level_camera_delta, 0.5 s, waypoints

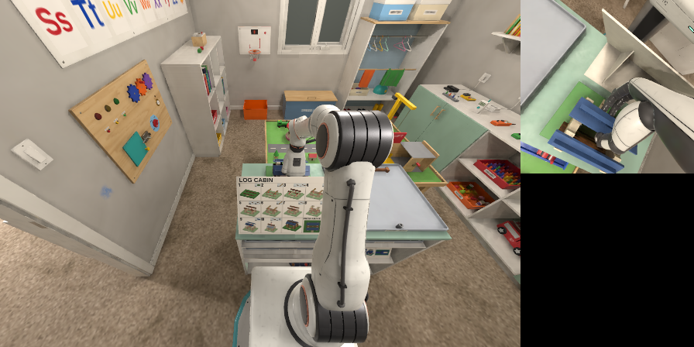R 186 685 640, 3 82 58, -2 58 -82, 51, tips 20 30 177, 34 102 178, 9 102 178, -14 61 80, -31 60 72. Base. Head 0 48. Camera 842, 0 74 67, 100 0 0

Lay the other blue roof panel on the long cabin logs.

R501510498501499503486t501515498i499493498m500492498r500500500l501500500 B500500500 E499500
